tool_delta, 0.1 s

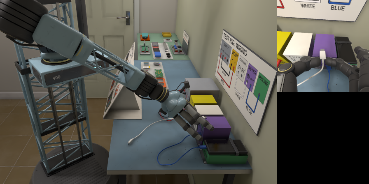R 249 564 793, 82 58 1, 2 -1 -100, 9, tips 0 -17 158, 30 95 176, 0 15 162, -30 95 176. Base. Camera 683, 0 49 87, 100 -1 0

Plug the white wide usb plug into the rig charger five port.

R480483477501500499491t500509495i500500500m500486492r500500500 B500500500
